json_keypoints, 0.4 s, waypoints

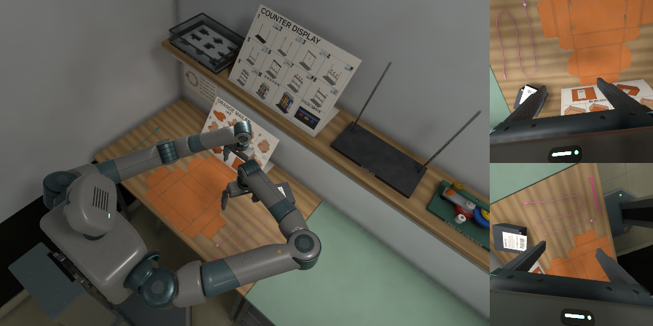R 546 -166 1078, -2 5 -100, -86 51 5, 128. L 705 -28 1039, 0 0 -100, 0 100 0, 128. Base. Camera -21 -488 2308, 50 29 -82, 63 -77 11
{"right": {"points": [548.6, -172.6, 1197.3, 609.2, -204.0, 1074.0, 482.1, -128.5, 1081.1]}, "left": {"points": [705.3, -28.4, 1159.3, 705.1, 45.8, 1039.5, 705.1, -102.2, 1039.1]}, "base": [0.0, 0.0, 0.000]}

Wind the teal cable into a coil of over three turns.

{"right": {"points": [551.3, -170.1, 1203.5, 615.0, -206.9, 1083.3, 487.0, -132.5, 1083.8]}, "left": {"points": [704.1, -29.2, 1158.8, 704.0, 45.0, 1038.9, 704.0, -103.0, 1038.7]}, "base": [-0.1, 0.0, 0.000]}
